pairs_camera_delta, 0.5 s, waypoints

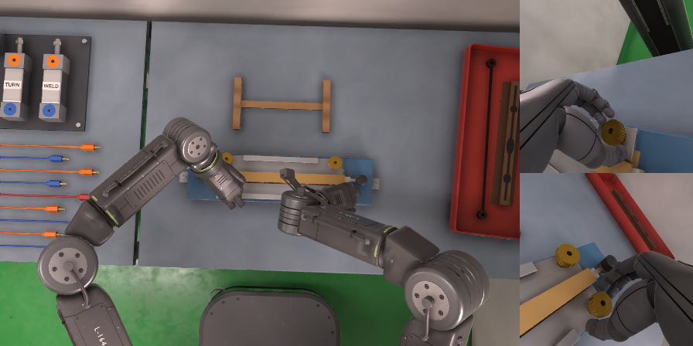R 156 48 1174, 0 11 99, 95 -31 3, 35, tips 12 15 105, 20 63 105, 5 63 105, -8 34 56, -18 33 49. L -73 39 1174, 1 12 99, -68 -72 9, 35, tips 13 -16 105, 20 -63 105, 5 -63 105, -8 -33 55, -18 -33 49. Base. Camera 1240, 0 -11 -99

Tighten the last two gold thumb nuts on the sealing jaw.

R: position x=+10 y=+1 z=-39 rotation rx=-0.2 ry=-1.2 rz=-11.6 grip=+18 thumb thumb_x=+0 thumb_y=-11 thumb_z=+0 index index_x=+0 index_y=+11 index_z=+0 middle middle_x=+0 middle_y=+11 middle_z=+0 ring ring_x=+0 ring_y=+0 ring_z=+0 little little_x=+0 little_y=+0 little_z=+1 | L: position x=-10 y=+1 z=-39 rotation rx=+0.1 ry=-1.1 rz=-10.9 grip=+19 thumb thumb_x=+0 thumb_y=+11 thumb_z=+0 index index_x=+0 index_y=-12 index_z=+0 middle middle_x=+0 middle_y=-11 middle_z=+1 ring ring_x=+0 ring_y=+0 ring_z=+0 little little_x=+1 little_y=+0 little_z=+1 | base forward=+0 left=+0 turn_left=+0.0
